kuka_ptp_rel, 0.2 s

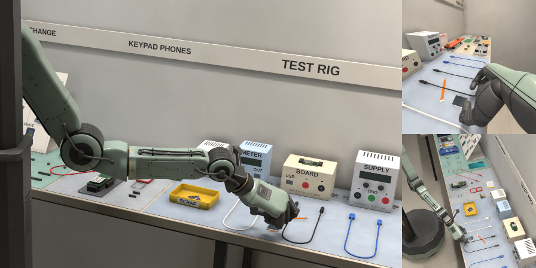R joints 86 26 65 10 -43 33, 208 -718 42, 50 -21 -84, -37 -93 1, 20, tips 22 28 129, 23 84 130, 8 52 89, -13 49 80. Torso joints 694. Camera -1271 -415 746, 95 -5 -30, -3 -100 7

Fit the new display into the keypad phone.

PTP_REL {A1 0.02, A2 0.03, A3 -0.06, A4 0.03, A5 0.02, A6 -0.02}
GRIP(20.7)
